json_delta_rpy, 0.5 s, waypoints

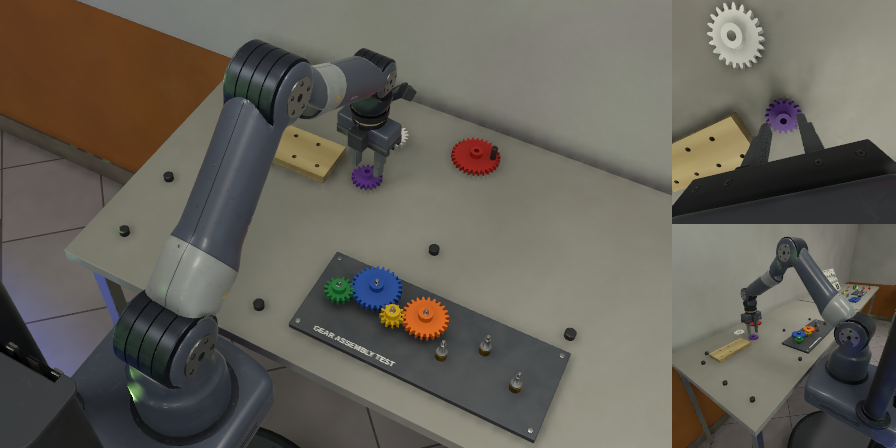R 614 -22 43, 1 0 -100, -13 -99 0, 38. Base. Camera -330 -480 1177, 54 30 -78, 49 -87 0

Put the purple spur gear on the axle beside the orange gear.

{"arm": {"position": {"x": 0.0, "y": 0.7, "z": -17.7}, "grip": 0.28}, "base": {"forward": -0.1, "left": 0.0, "turn_left": 0.0}}
